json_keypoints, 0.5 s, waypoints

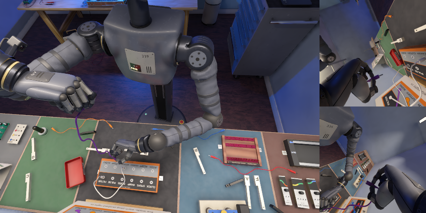R 429 -19 602, 24 30 -92, -41 89 18, 0, tips 17 35 107, 19 55 108, 7 45 62, -10 43 56, -22 41 51. L 499 -39 237, 83 -45 -34, 48 88 2, 0, tips 18 -35 106, 19 -55 108, 7 -44 66, -9 -40 59, -21 -40 53. Base. Camera 541 228 944, -43 -18 -88, -26 96 -6
{"right": {"points": [400.3, -54.8, 713.3, 433.3, -28.3, 600.5, 424.9, -10.0, 604.2], "thumb": [17.4, 34.6, 106.5], "index": [18.7, 54.8, 108.0], "middle": [6.6, 45.3, 62.5], "ring": [-10.4, 42.6, 55.8], "little": [-21.9, 41.5, 51.0]}, "left": {"points": [399.5, 15.3, 277.4, 503.7, -29.9, 237.2, 494.0, -47.5, 236.9], "thumb": [17.8, -35.0, 106.2], "index": [18.6, -55.1, 108.3], "middle": [6.8, -44.1, 66.2], "ring": [-9.4, -39.9, 58.7], "little": [-20.9, -39.6, 53.0]}, "base": [0.0, 0.0, 0.000]}

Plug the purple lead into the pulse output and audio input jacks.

{"right": {"points": [419.9, -92.4, 657.6, 458.6, -61.6, 547.8, 450.1, -43.4, 551.8], "thumb": [17.5, 41.0, 103.2], "index": [19.7, 48.6, 104.1], "middle": [6.6, 44.6, 63.2], "ring": [-10.6, 42.5, 56.0], "little": [-21.4, 41.2, 51.5]}, "left": {"points": [407.0, 3.8, 285.7, 503.8, -37.2, 227.0, 493.6, -54.3, 225.5], "thumb": [18.0, -42.8, 102.8], "index": [19.6, -47.2, 103.8], "middle": [6.8, -45.2, 62.5], "ring": [-10.4, -40.9, 57.5], "little": [-20.9, -40.4, 51.6]}}
